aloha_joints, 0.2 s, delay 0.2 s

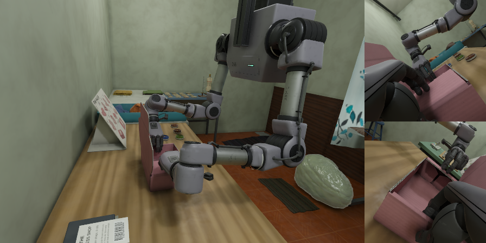R joints 7 -4 98 41 -102 -82, 411 -116 830, 0 13 -99, -5 99 13, 4, tips 14 32 124, 21 51 123, 5 51 122, -12 43 56, -28 41 51. L joints 3 13 95 85 -89 -81, 401 123 861, 2 -57 -82, -5 82 -57, 53, tips 15 -16 124, 24 -82 126, 5 -86 127, -11 -40 66, -27 -38 60. Torso joints 678. Base. Camera 564 726 1256, -29 -91 -31, -96 28 6
[0.052, 0.229, 1.659, 1.477, -1.548, -1.407, 0.55, 0.015, -0.016, 0.124, 0.024, -0.082, 0.126, 0.005, -0.086, 0.127, -0.011, -0.040, 0.066, -0.027, -0.038, 0.060, 0.126, -0.074, 1.702, 0.723, -1.788, -1.432, 0.04, 0.014, 0.032, 0.124, 0.021, 0.051, 0.123, 0.005, 0.051, 0.122, -0.012, 0.043, 0.056, -0.028, 0.041, 0.051, 0.678, 0.000, 0.000, 0.000]

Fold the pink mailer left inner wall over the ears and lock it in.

[0.109, 0.358, 1.361, 1.904, -1.590, -1.645, 0.47, 0.015, -0.017, 0.124, 0.023, -0.078, 0.125, 0.005, -0.075, 0.124, -0.011, -0.040, 0.066, -0.027, -0.038, 0.060, 0.123, -0.075, 1.695, 0.727, -1.781, -1.437, 0.00, 0.019, 0.066, 0.109, 0.020, 0.038, 0.117, 0.005, 0.040, 0.116, -0.012, 0.042, 0.056, -0.028, 0.040, 0.051, 0.677, 0.000, 0.000, 0.000]
